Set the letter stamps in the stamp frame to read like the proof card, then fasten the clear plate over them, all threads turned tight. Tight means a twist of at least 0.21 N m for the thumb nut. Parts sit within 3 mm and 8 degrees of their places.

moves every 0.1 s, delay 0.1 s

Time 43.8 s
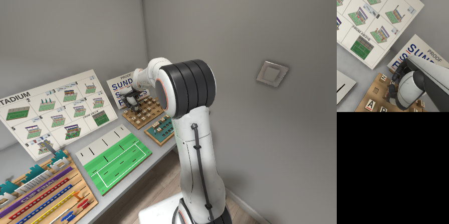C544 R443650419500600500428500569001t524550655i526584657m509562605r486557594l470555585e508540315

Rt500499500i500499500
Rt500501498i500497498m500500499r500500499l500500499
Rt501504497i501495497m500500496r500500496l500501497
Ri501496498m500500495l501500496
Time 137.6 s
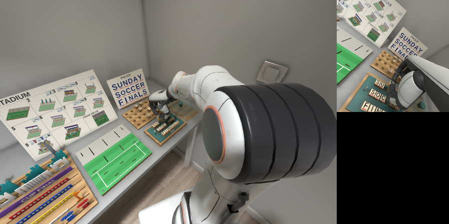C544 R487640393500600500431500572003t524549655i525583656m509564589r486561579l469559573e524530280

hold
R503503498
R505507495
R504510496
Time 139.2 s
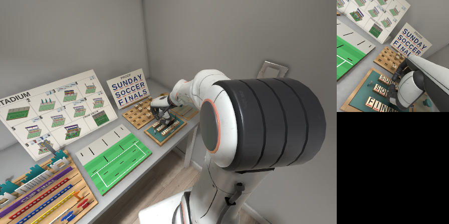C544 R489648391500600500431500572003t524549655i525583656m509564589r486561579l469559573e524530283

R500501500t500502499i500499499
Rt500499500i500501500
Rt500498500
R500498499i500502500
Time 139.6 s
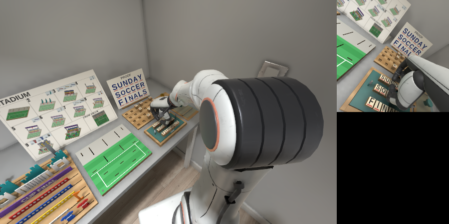C544 R489649391500600500431500572004t524549655i526583656m509564589r486561579l469559573e524530284

R500489499
R500481500500501500500m500499503r500499502l500499502
R498480502500507500500m500499508r500498506
R496485504500513500500m500499508r500498505l501497507
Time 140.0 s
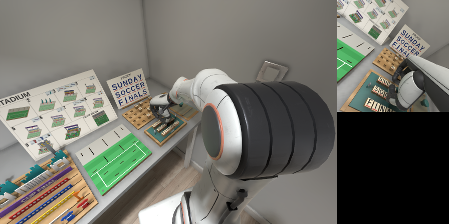C544 R488643392500600500434500575005t524547655i525585656m509563593r486560582l469558574e524530280

R492490506500517500500m499500509r500498509l501499505
R490494508500517500500m499499507l500499503
R489496508501516499500m500498505r500499507l500500502
R490497508501515499500m500500503r500500503l500500502
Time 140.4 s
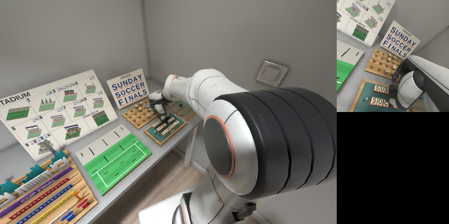C544 R484640395500600499455500589005t524547655i526585656m509561603r486557591l469556579e524530277

R489497508501514500500m500501503r500500502l501500502
R489498509500514500500m500501502l501500502
R488498509500515500500r500500501l501500502
R488498510501515500500l500500502
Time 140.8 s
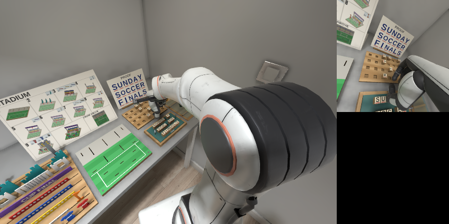C544 R479639399500600499475501597005t524547655i526585656m509562605r486557593l470556582e523530280

R487498511501516500500l500499502
R487499511500517500500
R486500511500518500500
R486500512501518500500
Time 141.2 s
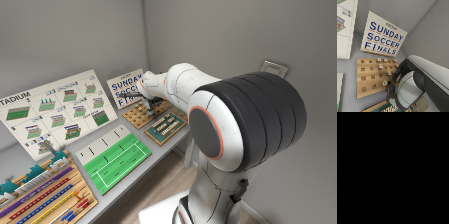C544 R473639404499600499500501600005t524547655i526585656m509562605r486557594l469555584e520531286

R486499512501518499500
R486499512501518499500
R486500512501518500500
R486501511500518500500
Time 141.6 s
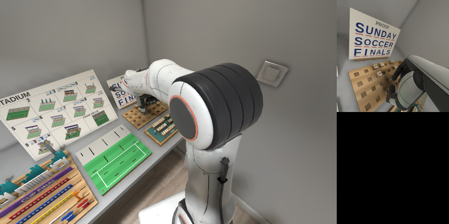C544 R467639409500600501527500596005t524547655i526585656m509562605r486557594l469555584e513533295

R487501511500517500500
R487502510500517500500
R488503509500518500500
R489505509500517499500
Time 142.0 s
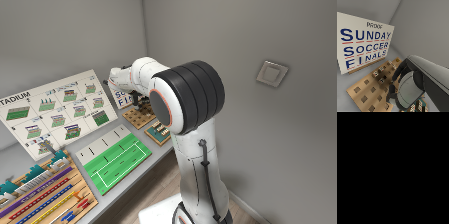C544 R461640414499600500552500585005t524547655i526585656m509562605r486557594l469555584e505537304

R491506508500517499500
R494507505500514500500
R497507502500509500500
R500504500500504500500
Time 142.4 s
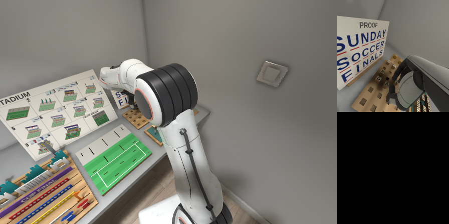C544 R458643416500600500569500573005t524547655i526585656m509562605r486557594l469555584e498542312

hold
hold
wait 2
R502499500
hold
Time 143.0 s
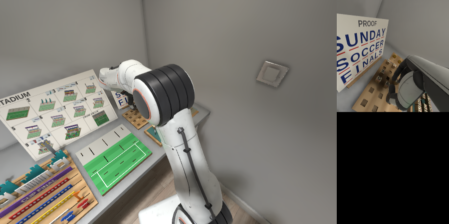C544 R458644416500600500569500572005t524547655i526585656m509562605r486557594l469555584e498542312

hold
hold
R499505501500501500500
R497510503
R497513503
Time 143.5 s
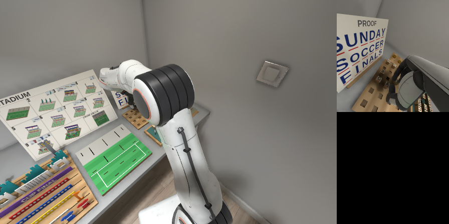C544 R458645417500600500570500571005t524547655i526585656m509562605r486557594l469555584e497543314

R499511502
R500508500
R501504499
R501501499
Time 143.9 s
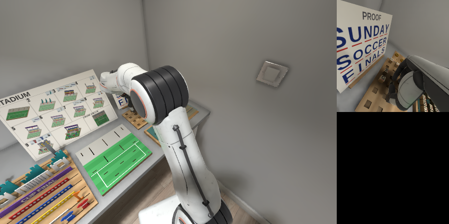C544 R457650418500600500570500571005t524547655i526585656m509562605r486557594l469555584e495544315

hold
hold
Rt500503500i500498500
Rt500505500i500495500
Rt500505500
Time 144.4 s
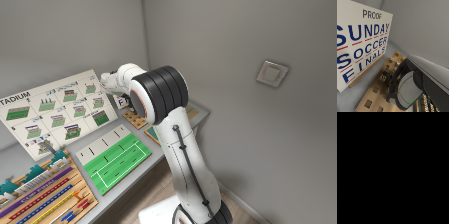C544 R457650418500600500570500571001t524550655i526584657m509562605r486557594l469555584e495544315

Rt500499500i500499500
Rt500501498i500498498r500500499
Rt501504497i501496497m500500496r500500496l501501497
Rt501506497i501494497l501501496
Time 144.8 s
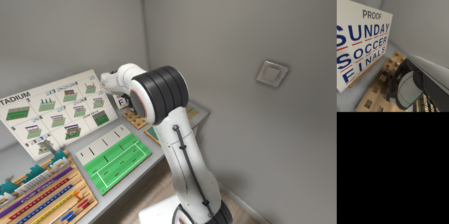C544 R457650418500600500570500571002t524549654i525583656m509562604r486557592l470556583e495544315

R501498500m500500495r500500496
R501495500m500500495r500500496l501501496
R501487499500499501500r500500496
R501479499500497501500m500500496r500501496l501501497
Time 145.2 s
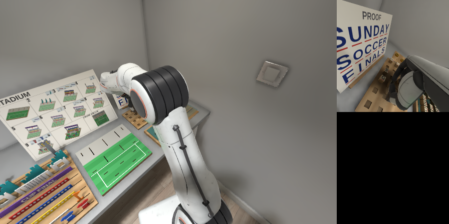C544 R457648418500600500570500572002t525549654i525583656m509562598r486557587l470557578e496543314

R505475498500491500500m500500496r500501496l500501497
R509475496500486500500
R512479494500483500500m500500496r499501496l500501497
R514483493500482500500
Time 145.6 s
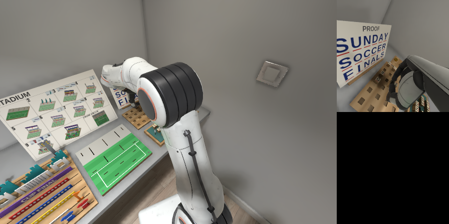C544 R460638416500600500555500583002t525549654i525583656m509562593r486558583l470558575e503538307

R516488492500482500500m500501497r499501497l500501498
R517491491500483501500
R518494491500483501500m500502498r500502499
R519495491501483500500
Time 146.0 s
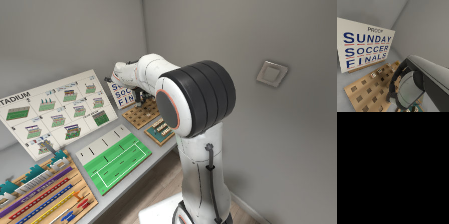C544 R467634413500600500531500595002t525549654i525583656m509563590r486559580l469559573e512533297

R519496491500483500500
R519497491500482501500
R519499491500482501500
R519499491500483501500
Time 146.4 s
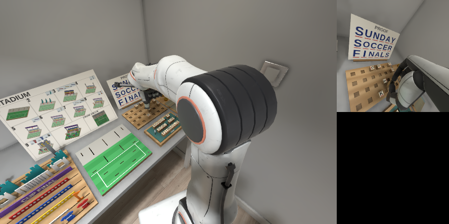C544 R475633409500600500504500600003t525549654i525583656m509564589r486560580l469559573e519531288

R518499491500483500500
R518499491500483500500
R518500491500484500500
R517501492499485501500
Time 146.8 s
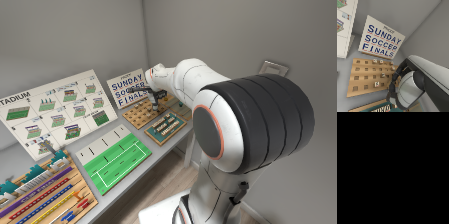C544 R482633406500600500478500598003t525549654i525583656m509564589r486560580l469559573e523530282

R515501493499485501500
R515502493500485500500
R515502493500484500500
R515503493500483500500
